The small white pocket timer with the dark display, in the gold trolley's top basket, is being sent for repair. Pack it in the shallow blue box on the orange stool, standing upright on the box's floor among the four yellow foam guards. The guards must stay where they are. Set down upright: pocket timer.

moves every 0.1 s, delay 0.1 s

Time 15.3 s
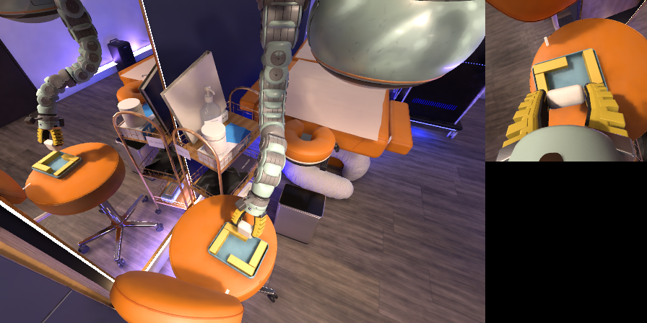C545 R502661332468584457419499558052e523606396

R485523485499496500500
R488526489500497500500
R492527492500498500500
R496523496
R499519499500499500500
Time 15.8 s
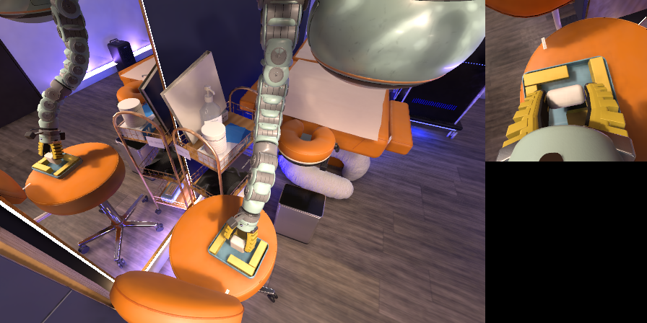C545 R496673325470584455416499554052e518606384

R500511501
hold
hold
R500501500
hold
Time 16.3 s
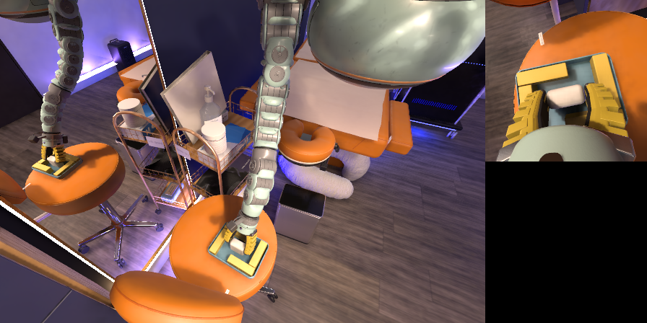C545 R496677325470584454416499554052e518606380

hold
R500501500500500500509
R500502500500500500510
R500502500500500499507
hold
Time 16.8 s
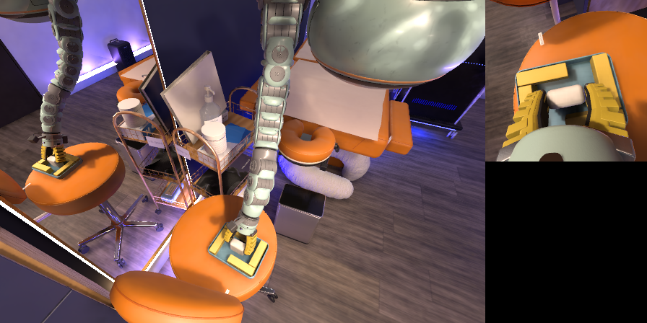C545 R496677325470584454416499554052e518606380

hold
R500499499
R501491500
R501483502
R503478505
